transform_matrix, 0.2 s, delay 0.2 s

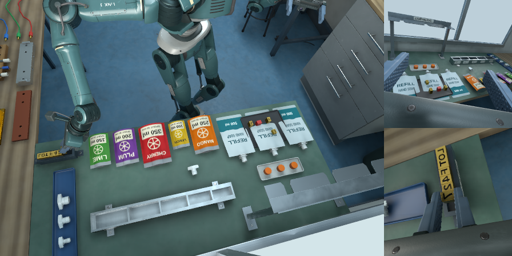R -5 -747 74, -29 -58 -76, -78 61 -17, 19. L 389 138 342, 42 -90 -7, -90 -43 2, 110. Base. Camera 491 -722 879, -22 38 -90, 78 63 8
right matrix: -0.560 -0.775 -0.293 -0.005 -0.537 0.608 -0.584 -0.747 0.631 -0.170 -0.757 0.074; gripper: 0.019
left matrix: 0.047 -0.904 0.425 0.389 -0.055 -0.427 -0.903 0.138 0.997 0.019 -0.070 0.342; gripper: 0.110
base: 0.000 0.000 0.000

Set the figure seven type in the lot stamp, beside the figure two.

right matrix: -0.564 -0.774 -0.287 -0.006 -0.534 0.607 -0.588 -0.750 0.630 -0.178 -0.756 0.069; gripper: 0.000
left matrix: 0.048 -0.904 0.424 0.389 -0.055 -0.427 -0.903 0.138 0.997 0.020 -0.070 0.342
